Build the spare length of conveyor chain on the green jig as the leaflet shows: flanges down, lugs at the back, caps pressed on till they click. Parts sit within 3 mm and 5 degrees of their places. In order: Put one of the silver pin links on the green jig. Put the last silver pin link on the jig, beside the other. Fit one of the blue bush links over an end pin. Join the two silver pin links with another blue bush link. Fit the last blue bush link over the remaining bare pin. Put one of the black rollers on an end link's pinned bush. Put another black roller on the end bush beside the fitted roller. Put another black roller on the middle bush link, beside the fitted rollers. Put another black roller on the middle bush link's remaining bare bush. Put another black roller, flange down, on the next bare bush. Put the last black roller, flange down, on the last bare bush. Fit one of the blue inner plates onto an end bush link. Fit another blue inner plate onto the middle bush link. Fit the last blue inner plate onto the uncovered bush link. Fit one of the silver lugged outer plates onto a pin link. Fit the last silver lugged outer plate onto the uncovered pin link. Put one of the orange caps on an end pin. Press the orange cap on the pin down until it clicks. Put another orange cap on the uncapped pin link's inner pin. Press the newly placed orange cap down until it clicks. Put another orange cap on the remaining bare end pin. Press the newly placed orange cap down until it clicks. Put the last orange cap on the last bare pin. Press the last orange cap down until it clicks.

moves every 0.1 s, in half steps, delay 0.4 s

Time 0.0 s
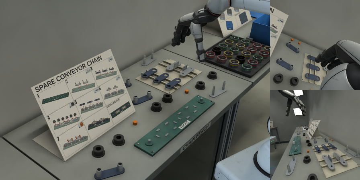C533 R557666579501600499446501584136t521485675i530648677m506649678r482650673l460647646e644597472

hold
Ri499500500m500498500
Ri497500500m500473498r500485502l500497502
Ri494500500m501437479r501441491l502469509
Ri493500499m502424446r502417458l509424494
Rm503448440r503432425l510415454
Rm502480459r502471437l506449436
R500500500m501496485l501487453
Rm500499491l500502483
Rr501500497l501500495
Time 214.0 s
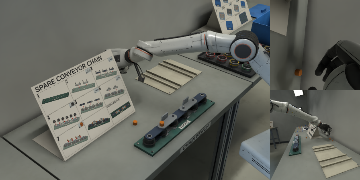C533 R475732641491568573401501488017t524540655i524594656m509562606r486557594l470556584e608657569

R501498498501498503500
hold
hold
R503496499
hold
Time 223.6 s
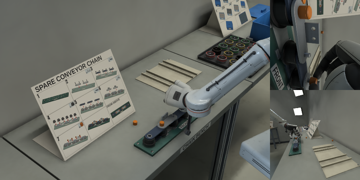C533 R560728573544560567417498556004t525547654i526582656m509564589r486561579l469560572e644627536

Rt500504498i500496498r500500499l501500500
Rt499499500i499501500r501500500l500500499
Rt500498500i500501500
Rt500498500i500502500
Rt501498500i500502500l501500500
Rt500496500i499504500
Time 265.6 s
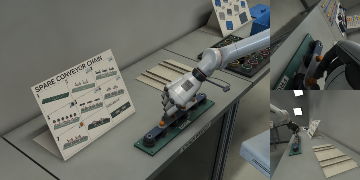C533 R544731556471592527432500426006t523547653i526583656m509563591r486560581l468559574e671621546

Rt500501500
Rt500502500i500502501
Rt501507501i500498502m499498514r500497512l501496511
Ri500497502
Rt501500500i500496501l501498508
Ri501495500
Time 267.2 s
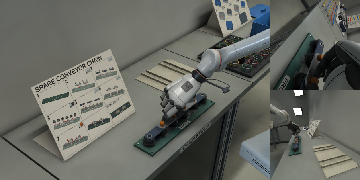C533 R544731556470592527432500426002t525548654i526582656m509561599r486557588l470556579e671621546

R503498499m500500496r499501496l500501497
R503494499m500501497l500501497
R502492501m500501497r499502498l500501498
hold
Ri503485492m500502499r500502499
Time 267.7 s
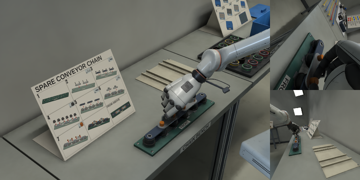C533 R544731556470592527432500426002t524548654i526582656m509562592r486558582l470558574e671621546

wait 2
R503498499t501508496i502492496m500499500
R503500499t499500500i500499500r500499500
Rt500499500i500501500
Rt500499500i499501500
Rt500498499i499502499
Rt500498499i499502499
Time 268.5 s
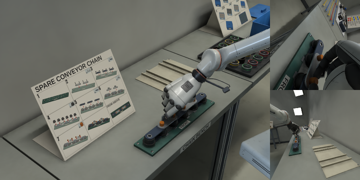C533 R544731556470592527432500426005t524547655i526583657m509563589r486560580l469559572e671621545

R502500501t500494501i499508500m500499506r500500504l501498504
Rt500496500i499507500m500498510r500499505l500498504
R502500501t500498500i499504500m500498510r500496506l501497505
Ri500501500m500500509r500498508l501498507
Rm500501506
Ri500500501m500500503r500501505l500500505
Rm500500502
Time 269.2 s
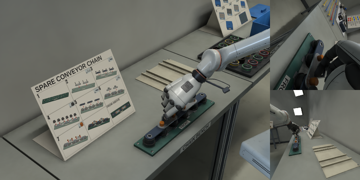C533 R544731556470592527432500426014t524541655i524591656m509561597r486558584l469557576e671621546

Rr500500502
R505488503t499494500i499507500m500501501
R506468506499500497500t499492500i498511500l501500501
R519450515498500496500i499508500
R539440531494500494500i500503500
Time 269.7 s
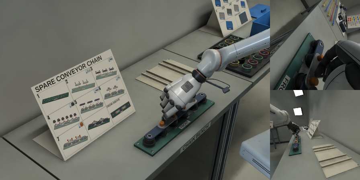C533 R544731556470592527432500426014t524541654i525591656m509561605r486557593l469555584e671621546

R556436545493500493500i500499500
R565438551494500491500
R568442553493502488500
R569444556492502487500
R572444558492500487500
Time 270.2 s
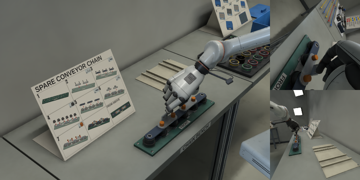C533 R552718562473593523433499426027t523533654i523601656m509562605r486557594l470555585e680621543

R572446558493500488500
R570450557495502487500
R567454555495502487500
R558466546493500488500
R543482536495500489500
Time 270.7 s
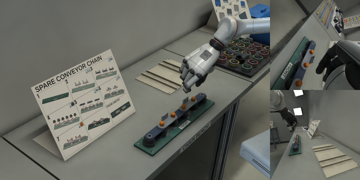C533 R569704575479596517433498426027t523533654i523600656m509562605r486557594l470555585e687622536

R528494523
R512498511
R505498503501500496500
hold
hold
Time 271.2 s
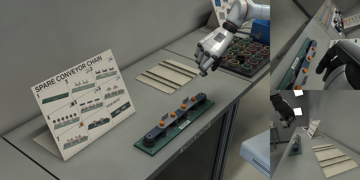C533 R585695587485598512432499426027t523533654i523600656m509562605r486557594l470555585e685622534

hold
hold
hold
hold
hold
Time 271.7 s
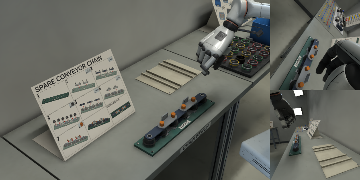C533 R585695587487598512432500426027t523533654i523600656m509562605r486557594l470555585e685622534

hold
hold
hold
hold
hold
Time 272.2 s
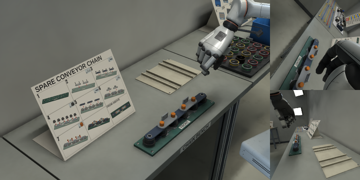C533 R585695587487598512432500426027t523533654i523600656m509562605r486557594l470555585e685622534

hold
hold
hold
hold
hold
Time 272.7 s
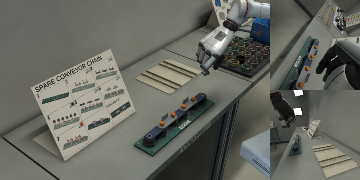C533 R585695587487598512432500426027t523533654i523600656m509562605r486557594l470555585e685622534

done
